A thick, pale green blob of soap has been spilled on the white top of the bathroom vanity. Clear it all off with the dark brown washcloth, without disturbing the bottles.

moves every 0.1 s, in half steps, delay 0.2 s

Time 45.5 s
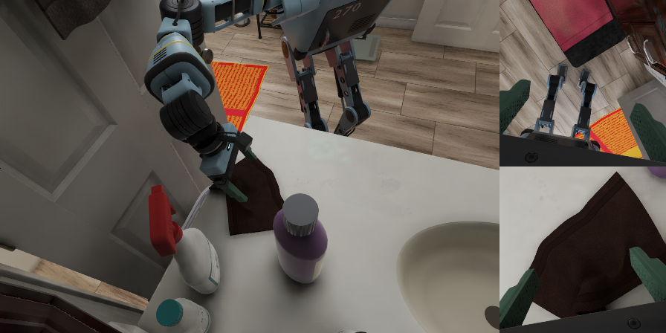C556 R483640337537593492479500402106e451590417 L603592417500600501407501463110e665560456

R476416505503500516500
R485438505502500512500
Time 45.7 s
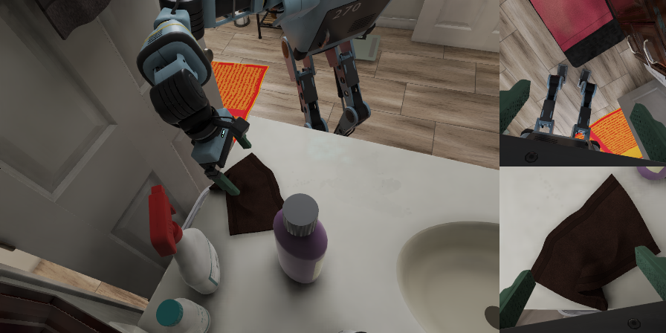C556 R480630337531595493479500402110e453586417 L603592417500600501407501463110e665560456

R494474502
R498496501
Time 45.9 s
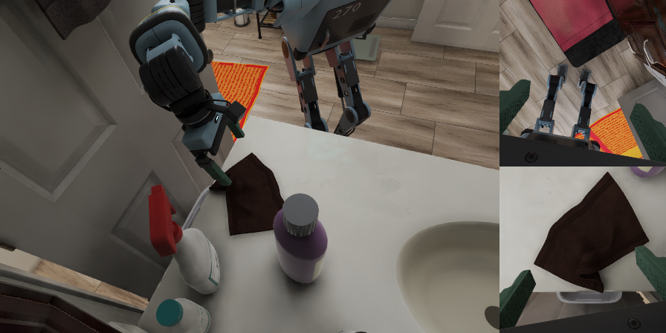C556 R478621337526596494479499402110e455581416 L603592417500600501407501463110e665560456

hold
hold
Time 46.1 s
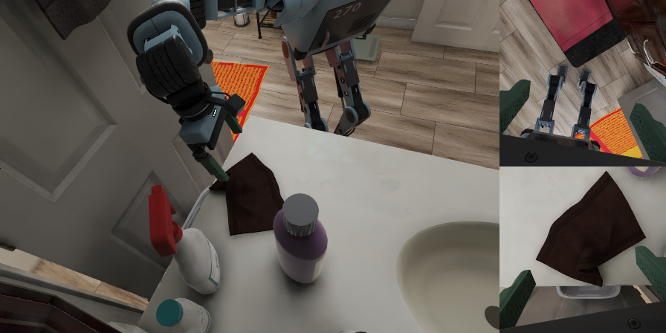C556 R477619338525597494479500402110e455580416 L603592418500600501407501463110e665560456

hold
hold
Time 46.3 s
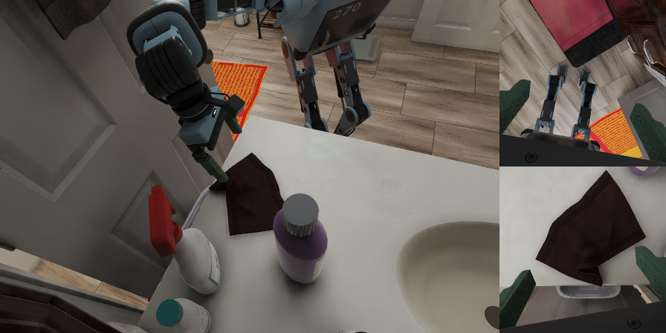C556 R477619338525597494479500402110e455580416 L603592417500600501407501463110e665560456

hold
hold
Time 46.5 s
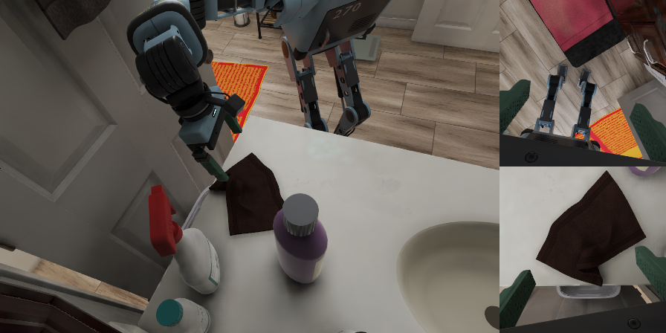C556 R477619338525597494479500402110e455580416 L603592417500600501407501463110e665560456

hold
hold
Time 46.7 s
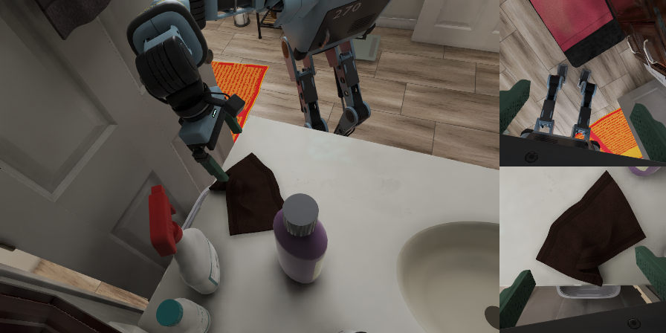C556 R477619338525597494479500402110e455580416 L603592417500600501407501463110e665560456

hold
hold
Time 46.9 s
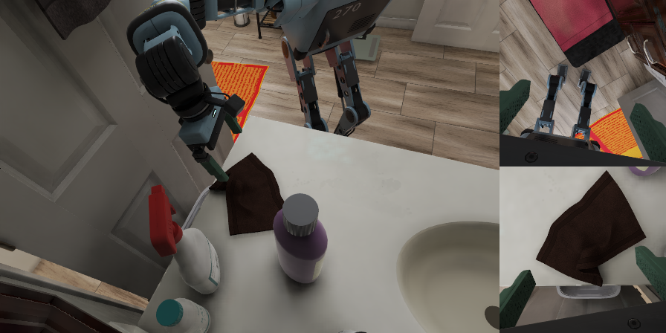C556 R477619338525597494479500402110e455580416 L603592417500600501407501463110e665560456

hold
hold
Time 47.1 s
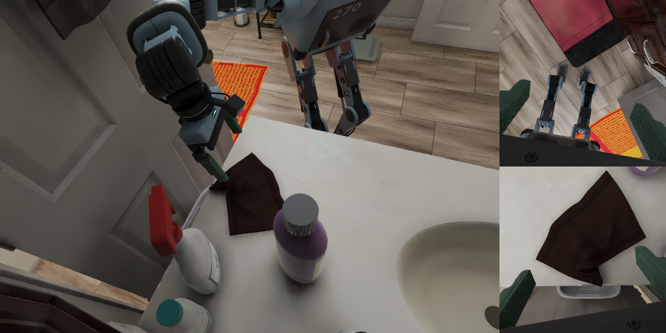C556 R477619338525597494479500402110e455580416 L603592417500600501407501463110e665560456

hold
hold
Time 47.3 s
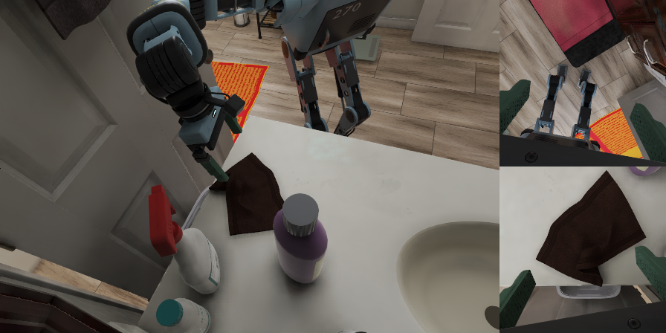C556 R477619338525597494479500402110e455580416 L603592417500600501407501463110e665560456

hold
hold
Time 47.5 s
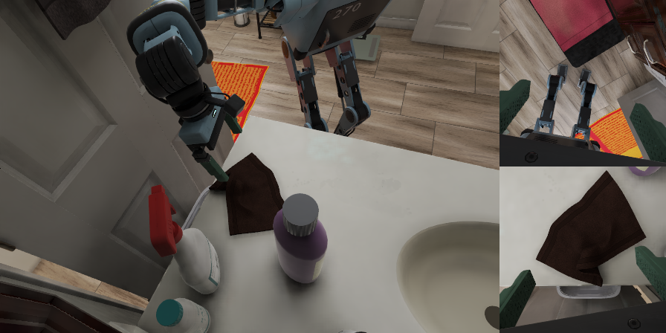C556 R477619338525597494479500402110e455580416 L603592417500600501407501463110e665560456

done
